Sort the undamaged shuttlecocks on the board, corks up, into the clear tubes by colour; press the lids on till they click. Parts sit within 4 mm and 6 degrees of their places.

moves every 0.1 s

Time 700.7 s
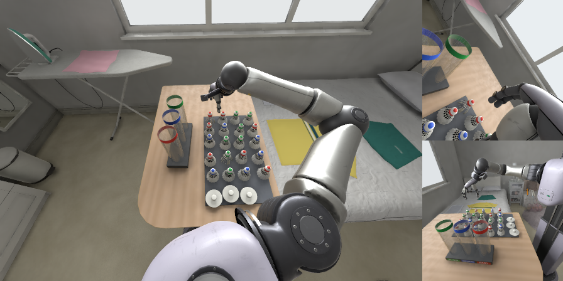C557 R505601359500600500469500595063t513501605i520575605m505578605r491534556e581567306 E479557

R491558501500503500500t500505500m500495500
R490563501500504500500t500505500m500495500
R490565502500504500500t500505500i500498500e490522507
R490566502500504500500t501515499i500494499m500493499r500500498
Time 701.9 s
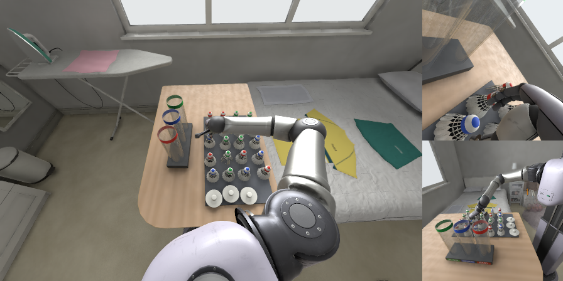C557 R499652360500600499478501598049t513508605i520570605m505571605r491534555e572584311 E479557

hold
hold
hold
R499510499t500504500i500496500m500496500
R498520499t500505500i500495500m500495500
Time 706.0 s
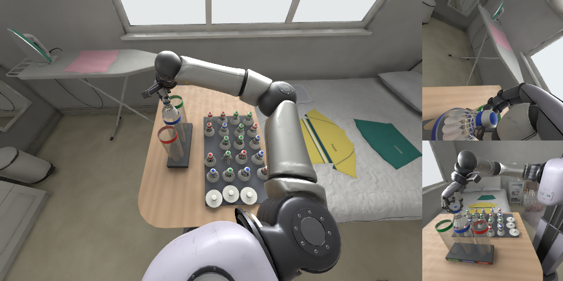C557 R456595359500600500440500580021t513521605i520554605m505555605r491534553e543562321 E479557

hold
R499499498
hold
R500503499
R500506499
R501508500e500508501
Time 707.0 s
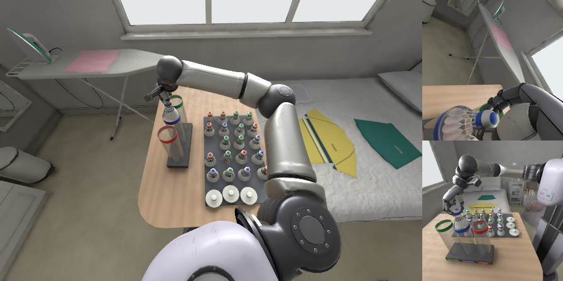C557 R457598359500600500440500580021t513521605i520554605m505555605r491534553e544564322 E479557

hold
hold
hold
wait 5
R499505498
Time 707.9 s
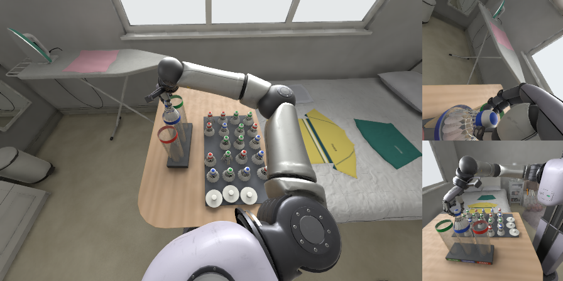C557 R457599359500600500440500580021t513521605i520554605m505555605r491534553e544565322 E479557

R499512498500500499500
R499525498
R498534498501500498500
R498538498
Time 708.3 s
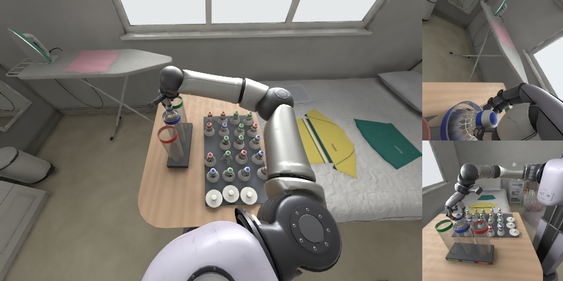C557 R457607359501600500440500580021t513521605i520554605m505555605r491534553e544567322 E479557

R498536497
R499525498501500499500
hold
hold
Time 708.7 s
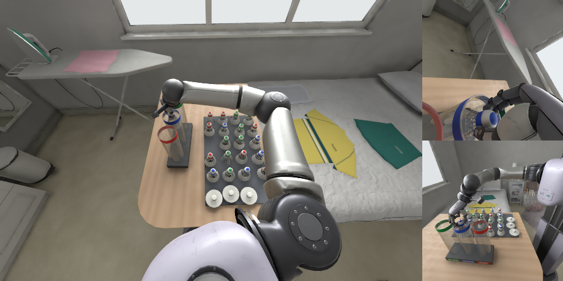C557 R456615359502600501440500580021t513521605i520554605m505555605r491534553e543570322 E479557

hold
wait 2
R499498499t500501500i500499500
Rt500499500i500499500m500499500
R499495499t500498500i500502500m500502500
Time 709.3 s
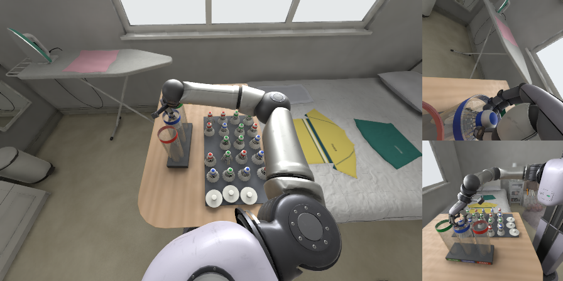C557 R456615359502600501440500580022t513520605i520555605m505555605r491534553e543570322 E479557

R500493499t500497500i500503500m500503500
R506488502t500496500i500505500m500505500
R515486507500500501500t500492500i500510500m500510500r500500501
R530487515499504501500t500490500i500513500m500513500e525498496
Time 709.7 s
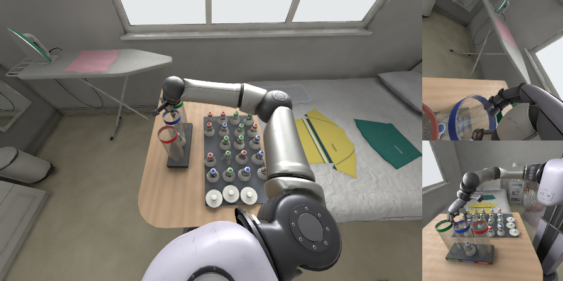C557 R458612359502600501440500580031t513516605i520560605m505560605r491534553e545569322 E479557

R544493523499508501500r500500502e533503494
R553502527499511501500
R557513529500513501500
R556523529500514501500
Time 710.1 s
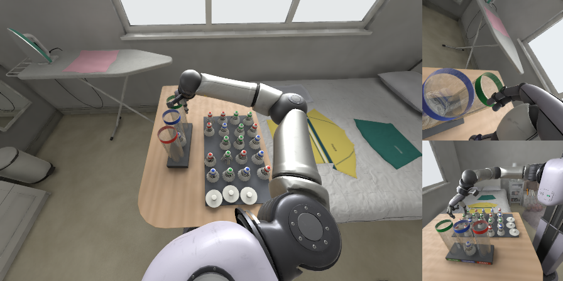C557 R472612367501600500448500585049t513508605i520570605m505571605r491534555e555570320 E479557

R553533528500515501500
R548542525500515500500
R543549522500515500500e516520493
R536556519500515500500e509523495
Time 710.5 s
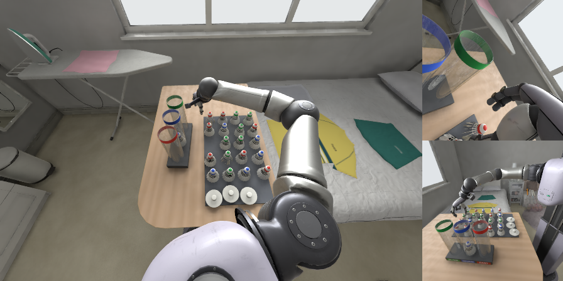C557 R488624376500600500462500593050t513508605i520570605m505571605r491534555e563574317 E479557

R530560515500515500500e504525496
R523561511500514500500
R516559507500513500500
R509549504
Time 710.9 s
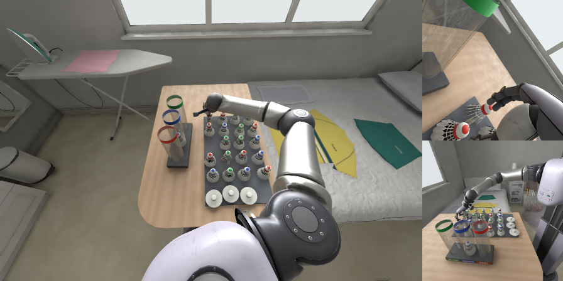C557 R496643380500600499477501597050t513508605i520570605m505571605r491534555e563582316 E479557

R504537501
R501522500
R500511499
R500504499
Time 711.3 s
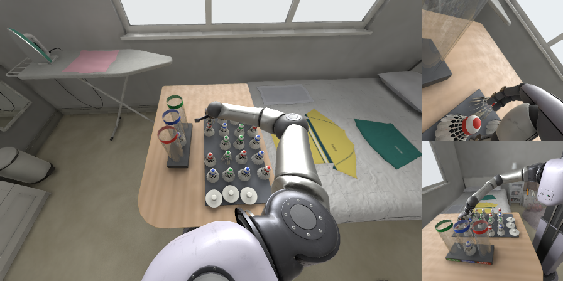C557 R498652381500600500481500598050t513508605i520570605m505571605r491534555e561585316 E479557

hold
hold
R499509499t500506500i500496500m500496500
R499519499i500495500m500495500
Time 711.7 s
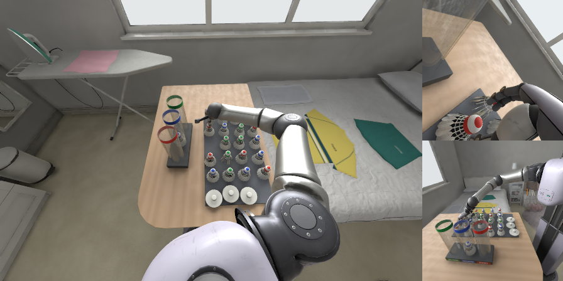C557 R498654381500600500481500598046t513510605i520568605m505569605r491534555e561585316 E479557

R499526499t500506500i500495500m500495500
R500525499t500505500i500495500m500495500
R500517499t500504500i500495500m500495500e496511499
Rt500504500i500495500m500495500
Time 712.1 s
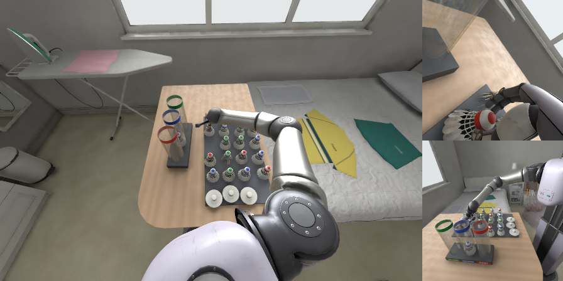C557 R498661381500600499481500598034t513516605i520562605m505563605r491534555e559588316 E479557

Rt500504500i500495500m500495500
R499500499t500504500i500495500m500495500
Rt500505500i500495500m500495500
Rt500505500i500495500m500495500
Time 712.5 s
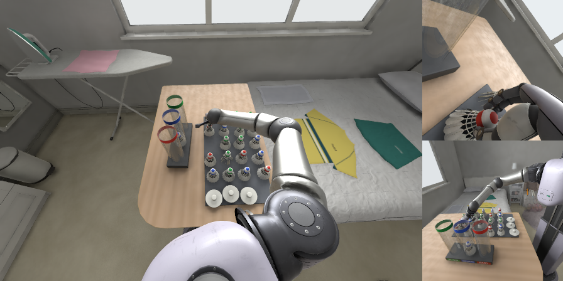C557 R498662381500600500481500598024t513521605i520556605m505557605r491534555e559589316 E479557

Rt499505500i500495500m500495500
R500497499t499500500i500495500m500499500
R500488497t500503499i499499499m500499499
R499475494500499499500r500500499
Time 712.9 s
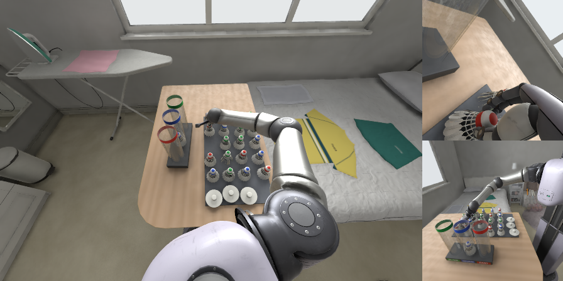C557 R498660381500600500481500598021t512521605i520554605m505556605r491534555e559589316 E479557

R497457488500495500500
R495444482500491500500r500500498
R493435476500488500500e525473494
R491431471500487500500e523476493
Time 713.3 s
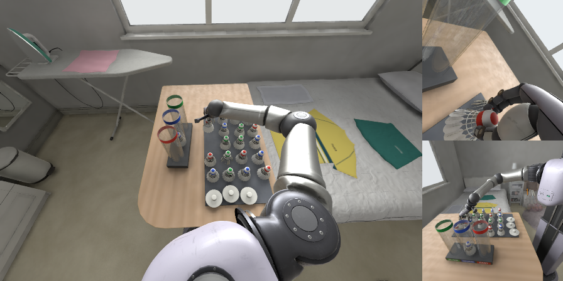C557 R496643376500600500472500596021t513522605i520555605m505556605r491534554e565582315 E479557

R489431468500487500500
R486431466500486500500
R483433464500486499500
R481434462500486499500
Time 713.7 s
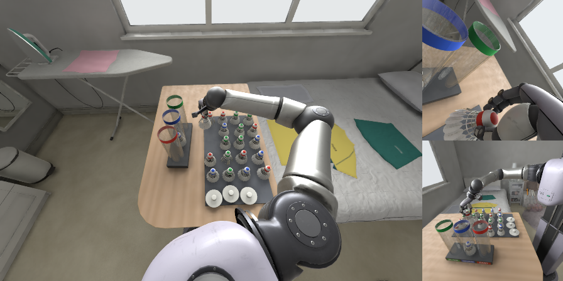C557 R492622366500600500458500591021t513522605i520555605m505556605r491534553e571575313 E479557

R477437461500486499500
R473439460500486500500e496480502
R468444458499486500500e487482506
R462448457499486500500
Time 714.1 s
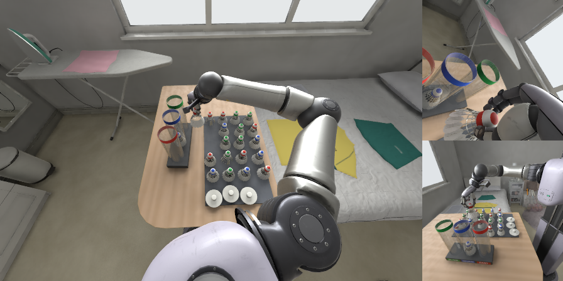C557 R484604353500600500445500584021t513522605i520555605m505556605r491534553e570568314 E479557

R454456457500486500500
R448465458500486500500
R443479461500487500500
R443490466500489500500e454493514
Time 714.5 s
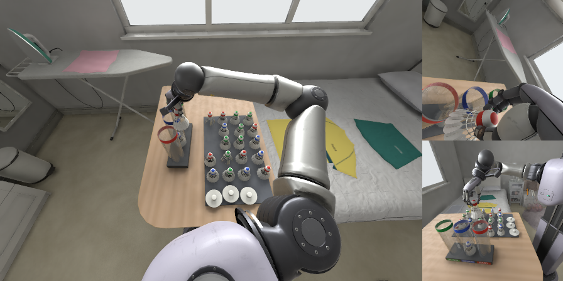C557 R468593341500600500434500575021t513522605i520555605m505556605r491534553e560562318 E479557

R451499473e458497511
R462504480500496500500
R476508487
R488509493
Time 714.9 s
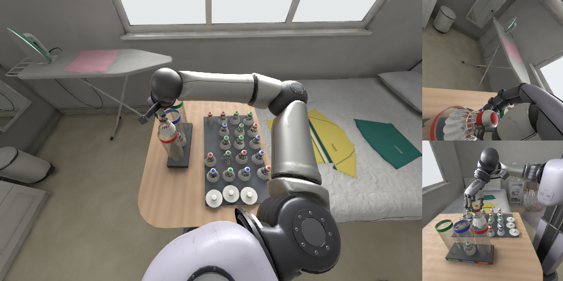C557 R457594335500600500430500571021t513522605i520555605m505556605r491534553e549561321 E479557

R495507497
hold
hold
hold
hold
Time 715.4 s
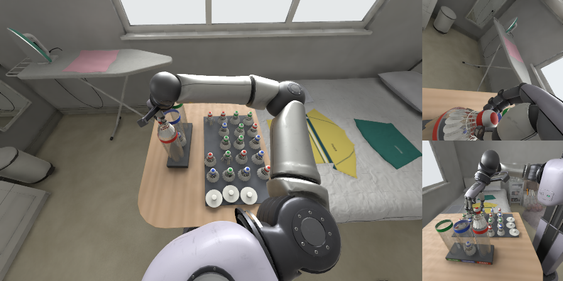C557 R456596335500600500430500571021t513522605i520555605m505556605r491534553e548562321 E479557

R500502499
R500503499
R500505499
R500505498
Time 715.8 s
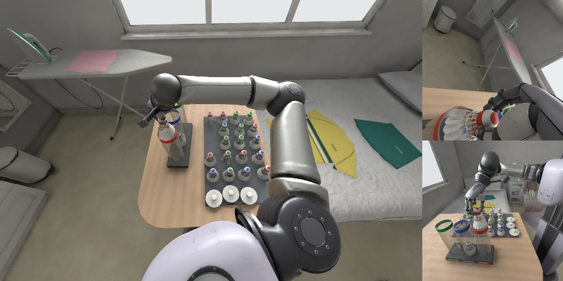C557 R456597335500600500430500571021t513522605i520555605m505556605r491534553e548562321 E479557

R500506498
R499507499
R499510499
R499515499
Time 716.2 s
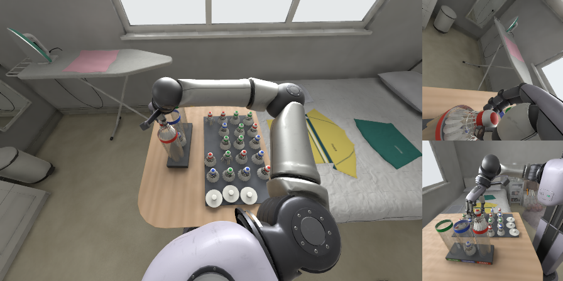C557 R456600334500600500430500571021t513522605i520555605m505556605r491534553e548563321 E479557

R499525498500500499500
R498535498
R498538498501500498500
R498535498e498518502
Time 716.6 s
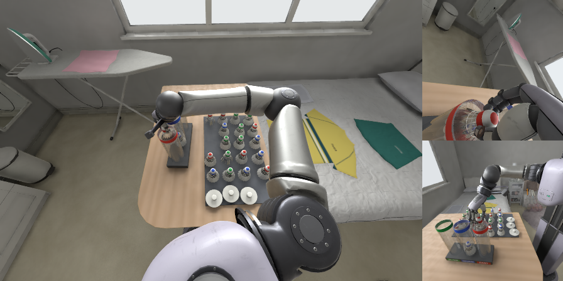C557 R456610334501600500430501571021t513522605i520555605m505556605r491534553e548566321 E479557

R499524499e498512500
Re500510501
hold
hold
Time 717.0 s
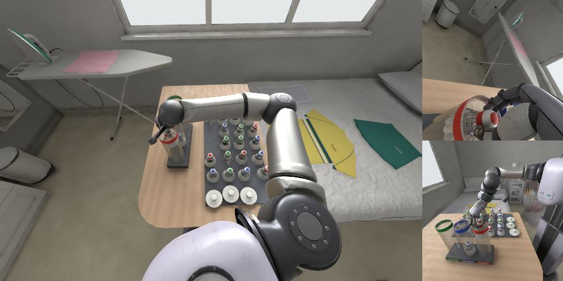C557 R456616334502600501430501571021t513522605i520555605m505556605r491534553e547571321 E479557

hold
hold
R499499499t501502500i500499500
R499498499t500501500m500499500
R499496499t500499500i500501500m500501500
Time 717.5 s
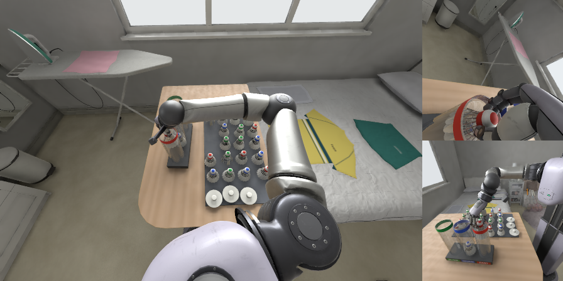C557 R456616334502600501430501571022t513521605i520555605m505556605r491534553e547571321 E479557

R500493499t500498500i500502500m500503500
R506488502t500496500i500504500m500504500
R514485506500501501500t500495500i500505500m500505500
R530487512500504501500t500489500i500512500m500511500r500500501
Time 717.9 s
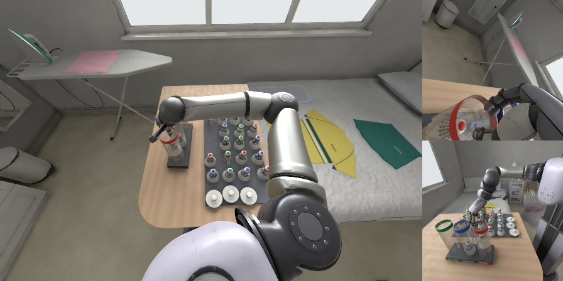C557 R457614335502600501430501571027t513519605i520558605m505559605r491534553e549570321 E479557

R544493516500508501500t500490500i500512500m500511500
R555505515500512501500m500508500r500500502e549505485
R560517512499514501500e551509481
R559530505499515500500e548514478
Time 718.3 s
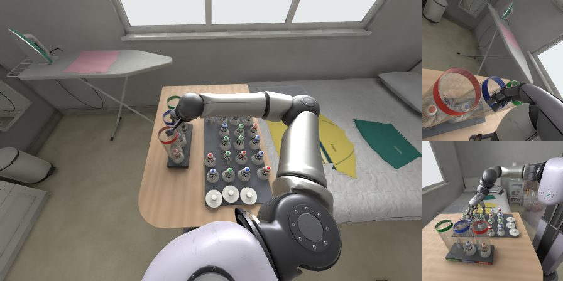C557 R472613340500600500438500578049t513509605i520570605m505570605r491534555e563570317 E479557

R555539499500516500500e545515477
R549547492500516500500e536518478
R543551487500516500500e531520479
R537555483500516500500
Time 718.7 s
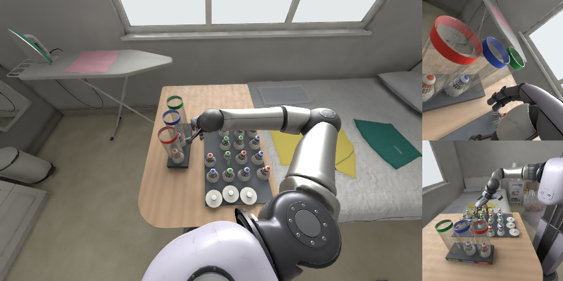C557 R489627339500600500452500588050t513508605i520570605m505570605r491534555e575575311 E479557

R532557481500515500500
R525557480500515500500
R518554481500513500500
R512546486500510500500
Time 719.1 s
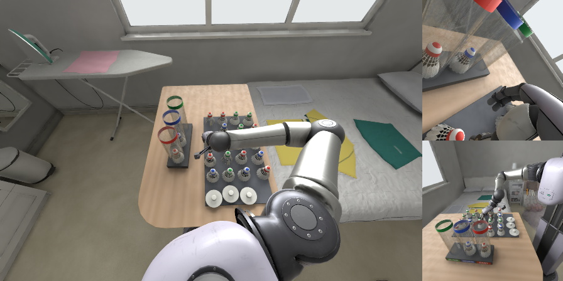C557 R498644334500600500467500594050t513508605i520570605m505570605r491534555e579582307 E479557

R506536490
R503522495
hold
hold
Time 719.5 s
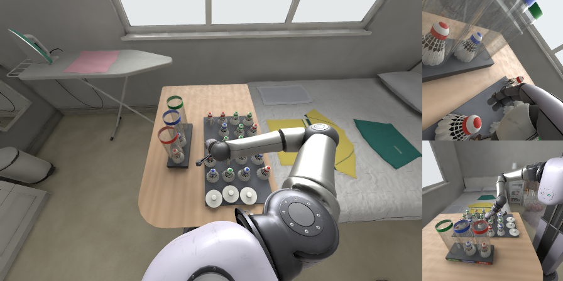C557 R500654331500600500472500596050t513508605i520570605m505570605r491534555e579585307 E479557

R499501499
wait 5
R499499500
hold
hold
R499510500t500505500i500495500m500495500
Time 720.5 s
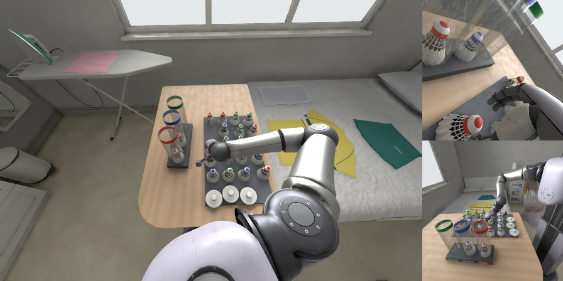C557 R500654331500600500472500596050t513508605i520570605m505570605r491534555e578585307 E479557

R500519500e497511499
R500525500i500495500m500495500
R500524500t500504500i500495500m500495500
R499517500t500504500i500495500m500495500
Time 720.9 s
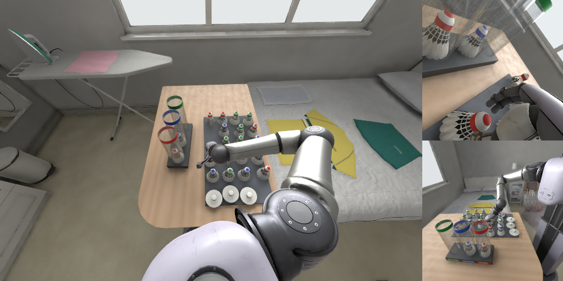C557 R500660332500600500472500596039t513513605i520565605m505565605r491534555e577588307 E479557

R499509499t500504500m500495500
Rt500505500i500496500m500495500
Rt500505500i500496500m500495500
Rt500505500i500496500m500495500
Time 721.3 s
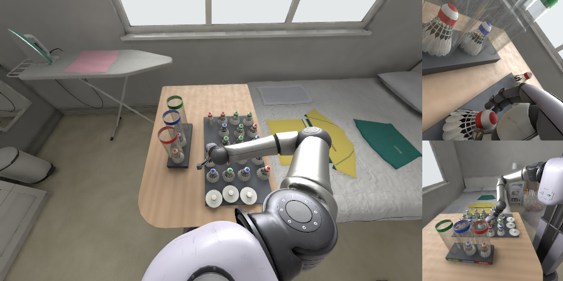C557 R500663332500600500472500596028t513518605i520559605m505559605r491534555e577589307 E479557

Rt500505500i500496500m500495500
Rt500505500i500496500m500495500
R499498500t499501500i500496500m500499500
R499489500i500496500
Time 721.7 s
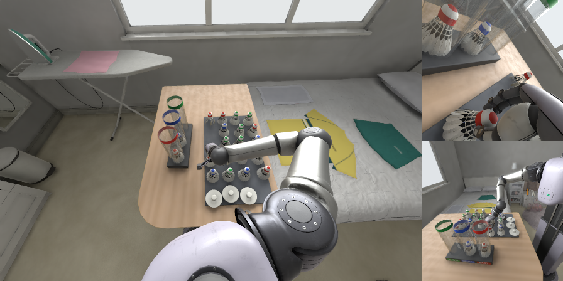C557 R500662332500600500472500596022t513521605i520555605m505555606r491534555e577589307 E479557

R499477500500498499500t500504499i500499500m500498499
R497461500500496499500t501506499i500501500m500497499r500500499
R495447499500493500500t501505499
R491437499500490500500i500500499r500500498e511475497
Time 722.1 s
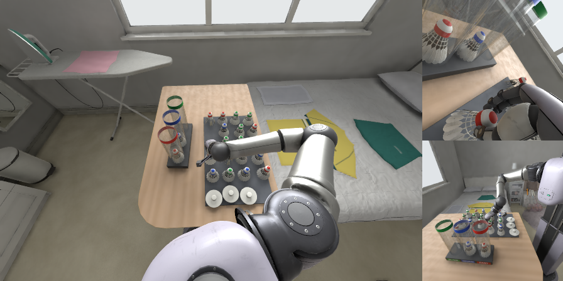C557 R499653332500600500469500595021t513521605i520556606m505555606r491534555e579585307 E479557

R489432499500489500500i500498499e510476497
R486431500500488500500
R484431500500488500500
R481431501500488500500
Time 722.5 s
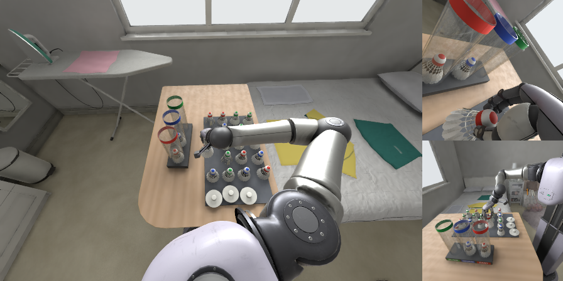C557 R495632332500600500457500590021t513521605i520555605m505555606r491534553e581577306 E479557

R478431500500488500500
R474433500500488500500
R470435501500488500500e480477514
R465438501500488500500e471477517
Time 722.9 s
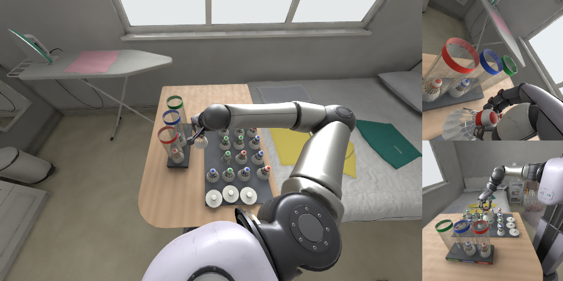C557 R488611333500600500446500584021t513521605i520555605m505555606r491534553e577569310 E479557

R459442502500488500500e463480520
R451450502500488500500
R444461503500489500500
R441478503500490500500
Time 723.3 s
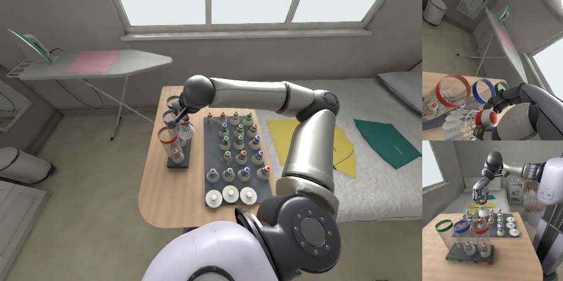C557 R474595334500600500436500577021t513521605i520555605m505555606r491534553e564563316 E479557

R442493503500492500500
R452505502500494500500
R464511501
R478512500
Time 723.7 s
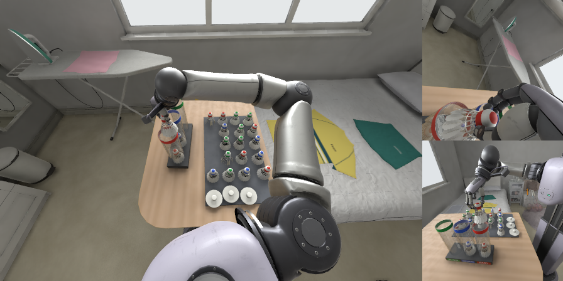C557 R459594335500600499430501572021t513521605i520555605m505555606r491534553e550561320 E479557

R489511499
R496508499
hold
hold
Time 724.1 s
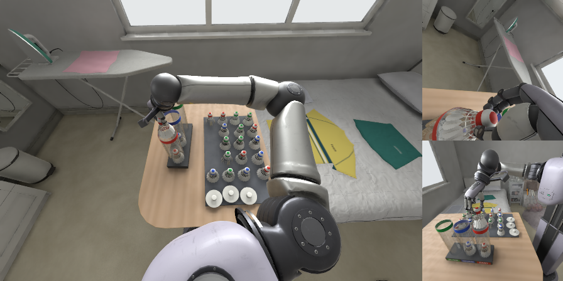C557 R456597335500600500430500571021t513521605i520555605m505555606r491534553e548562321 E479557

hold
hold
R500501500
R500502500
R500504500
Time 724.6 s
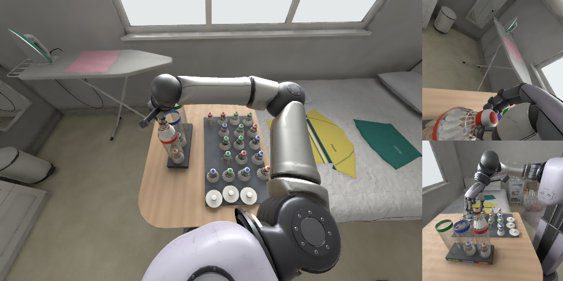C557 R456598335500600500430500571021t513521605i520555605m505555606r491534553e548562321 E479557

R500505500
R500506499
R500507499
R499510499501500500500e500509501
